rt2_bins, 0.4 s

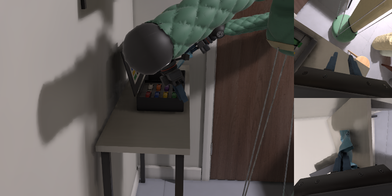R 780 -252 115, 65 46 -60, -49 -35 -80, 3. L 386 307 105, -34 -24 -91, -83 54 16, 34. Base. Camera -383 1341 593, 64 -69 -35, -74 -67 -2

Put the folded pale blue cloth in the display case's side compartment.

0 128 128 129 127 129 128 255 128 128 128 128 128 128 177 128 128 128
